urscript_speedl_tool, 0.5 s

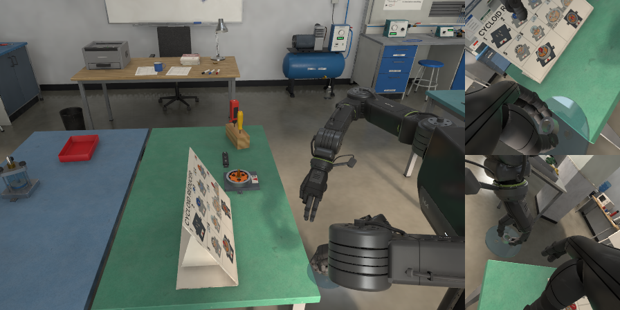R 243 613 721, 0 100 0, -50 0 -87, 81, tips 12 -10 103, 20 89 104, 5 89 105, -8 34 55, -19 34 49. L 258 720 589, 0 100 0, 96 0 -27, 20, tips 12 -21 104, 20 -53 105, 6 -53 105, -8 -35 48, -18 -35 44. Base. Camera 854, 0 51 86, 100 0 0

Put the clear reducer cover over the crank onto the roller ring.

speedl(in_tool([0.000, -0.001, 0.000, 0.00, 0.00, 0.00]), a=5) # right
rq_move(0) # right
set_thumb([0.000, 0.000, 0.000]) # right
set_index([0.000, 0.000, 0.000]) # right
set_middle([0.000, 0.000, 0.000]) # right
set_ring([0.000, 0.000, 0.000]) # right
set_little([0.000, 0.000, 0.000]) # right
speedl(in_tool([0.001, 0.000, 0.000, 0.00, 0.00, 0.00]), a=5) # left
rq_move(239) # left
set_thumb([0.000, 0.000, 0.000]) # left
set_index([0.000, 0.000, 0.000]) # left
set_middle([0.000, 0.000, 0.000]) # left
set_ring([0.000, 0.000, 0.000]) # left
set_little([0.000, 0.000, 0.000]) # left
set_base([0.026, -0.093, 0.024])
